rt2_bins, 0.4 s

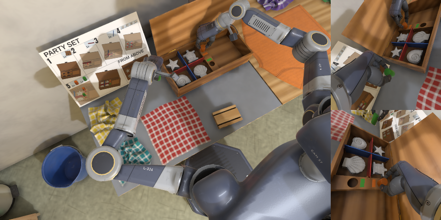R 626 -138 90, -1 0 -100, 42 91 0, 10, tips 16 29 124, 16 63 125, 7 45 63, -10 43 56, -22 42 51. L 568 136 143, 0 0 -100, -77 63 0, 11, tips 14 -28 124, 15 -63 125, 7 -45 62, -10 -43 56, -22 -42 51. Base. Camera 162 301 946, 29 -14 -95, -47 -88 -1

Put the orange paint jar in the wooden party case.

0 128 128 120 128 128 128 255 128 128 128 128 128 128 128 128 128 128 128 128 128 128 128 128 128 128 128 128 128 255 128 128 128 128 128 128 128 128 128 128 128 128 128 128 128 128 128 128
